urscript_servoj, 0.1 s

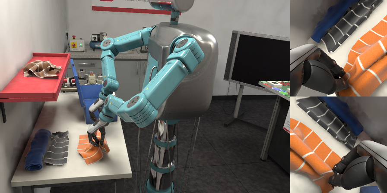R joints 71 28 -121 107 29 -64 107, 359 -115 98, -20 1 -98, 98 -2 -20, 0, tips 16 39 125, 22 53 126, 3 49 125. L joints 51 32 -94 105 24 -72 85, 365 105 98, -21 1 -98, -98 2 21, 0, tips 15 -37 125, 22 -52 126, 4 -53 126. Torso joints 530. Base. Camera 405 1156 768, -21 -90 -37, -98 20 6
servoj([1.2460, 0.4967, -2.1087, 1.8686, 0.5080, -1.1209, 1.8738]) # right
rq_move(255) # right
set_thumb([0.016, 0.039, 0.125]) # right
set_index([0.022, 0.053, 0.126]) # right
set_middle([0.003, 0.049, 0.125]) # right
servoj([0.8930, 0.5651, -1.6427, 1.8344, 0.4221, -1.2602, 1.4806]) # left
rq_move(254) # left
set_thumb([0.015, -0.037, 0.125]) # left
set_index([0.022, -0.052, 0.126]) # left
set_middle([0.004, -0.053, 0.126]) # left
set_torso([0.530])
set_base([0.000, 0.000, 0.0000])

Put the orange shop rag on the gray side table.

servoj([1.2256, 0.4917, -2.1134, 1.8173, 0.5056, -1.0829, 1.8590]) # right
set_thumb([0.018, 0.068, 0.112]) # right
set_index([0.019, 0.032, 0.117]) # right
set_middle([0.005, 0.043, 0.121]) # right
servoj([0.8857, 0.5364, -1.6584, 1.7781, 0.4121, -1.2272, 1.4854]) # left
rq_move(255) # left
set_thumb([0.019, -0.067, 0.112]) # left
set_index([0.019, -0.031, 0.117]) # left
set_middle([0.005, -0.042, 0.120]) # left
